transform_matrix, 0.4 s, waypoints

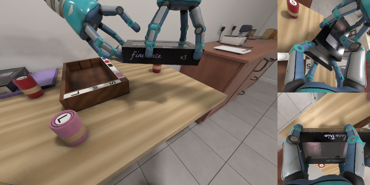R 423 -62 159, -2 3 -100, 71 71 1, 126, tips 0 -72 122, 72 0 123, 0 73 122, -73 0 122. L 424 60 156, 0 -76 -65, -1 -65 76, 68, tips 0 60 123, 38 0 123, 0 -22 123, -38 0 123. Base. Camera 163 3 216, 78 3 -62, 4 -100 0
right matrix: -0.708 0.706 -0.017 0.423 0.706 0.708 0.032 -0.062 0.035 0.010 -0.999 0.159; gripper: 0.126; thumb: 0.000 -0.072 0.122; index: 0.072 0.000 0.123; middle: 0.000 0.073 0.122; ring: -0.073 0.000 0.122
left matrix: 1.000 -0.014 0.000 0.424 -0.009 -0.647 -0.763 0.060 0.011 0.763 -0.647 0.156; gripper: 0.068; thumb: 0.000 0.060 0.123; index: 0.038 0.000 0.123; middle: 0.000 -0.022 0.123; ring: -0.038 0.000 0.123
base: 0.000 0.000 0.000

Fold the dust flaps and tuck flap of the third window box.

right matrix: -0.708 0.706 -0.017 0.423 0.705 0.708 0.033 -0.061 0.036 0.011 -0.999 0.159; gripper: 0.117; thumb: -0.001 -0.057 0.126; index: 0.053 0.002 0.128; middle: -0.006 0.048 0.128; ring: -0.055 0.002 0.127
left matrix: 1.000 -0.014 0.003 0.424 -0.009 -0.744 -0.668 0.057 0.012 0.668 -0.744 0.159; index: 0.038 0.000 0.122; middle: 0.000 -0.021 0.123; ring: -0.038 0.000 0.124
